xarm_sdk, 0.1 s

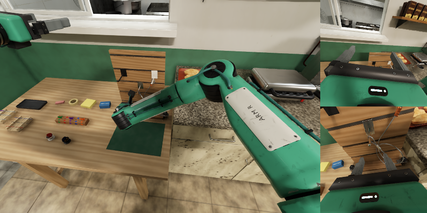R 688 106 183, 90 -14 -40, -15 -99 -1, 59. L 583 297 592, 94 -33 -7, -33 -94 -3, 110. Camera 138 0 677, 72 -3 -69, -4 -100 0
right.set_servo_cartesian([688.0, 106.0, 182.9, -179.2, -66.2, -9.4])
right.set_gripper_position(453)
left.set_servo_cartesian([583.0, 297.3, 591.7, -157.4, -85.6, -42.0])
left.set_gripper_position(850)

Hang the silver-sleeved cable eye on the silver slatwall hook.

right.set_servo_cartesian([648.1, 112.6, 194.9, -179.1, -66.1, -9.6])
left.set_servo_cartesian([582.7, 297.4, 591.6, -156.0, -85.6, -43.3])
